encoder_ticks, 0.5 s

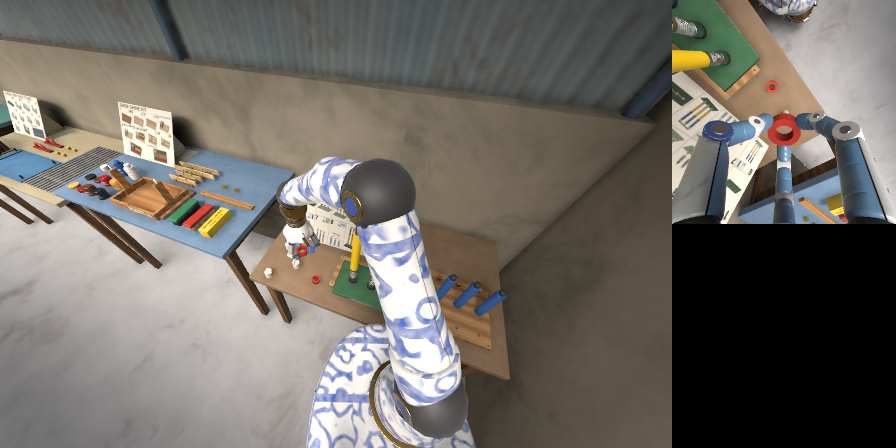R joints -27 33 11 98 -8 50 -51, 455 279 288, 1 0 -100, -4 100 0, 30, tips 0 -22 146, 20 12 145, -21 12 145. Torso joints 575. Base. Camera 19 153 918, 66 2 -75, 2 -100 0
1739,2420,2171,3163,1958,2612,1470,30,0,-22,146,20,12,145,-21,12,145,575,0,0,2048

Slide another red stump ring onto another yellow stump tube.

1848,2240,2181,3237,2004,2719,1349,16,0,-2,135,-6,-3,130,4,-2,130,575,0,0,2048
